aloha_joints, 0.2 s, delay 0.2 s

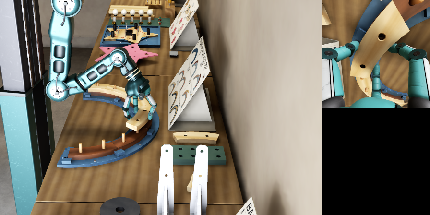R joints -10 -16 142 -12 -87 -165, 325 18 936, 1 0 -100, -99 16 -1, 63, tips 0 -48 153, 32 18 152, -31 18 151. Torso joints 743. Base. Camera 635 -1575 1788, -12 88 -45, 99 15 2
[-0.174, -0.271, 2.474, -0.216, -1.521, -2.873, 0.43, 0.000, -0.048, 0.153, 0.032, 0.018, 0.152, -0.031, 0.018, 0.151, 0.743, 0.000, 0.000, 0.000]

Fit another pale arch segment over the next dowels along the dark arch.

[-0.189, -0.293, 2.448, -0.231, -1.472, -2.853, 0.33, 0.000, -0.035, 0.151, 0.026, 0.016, 0.150, -0.025, 0.015, 0.150, 0.743, 0.000, 0.000, 0.000]
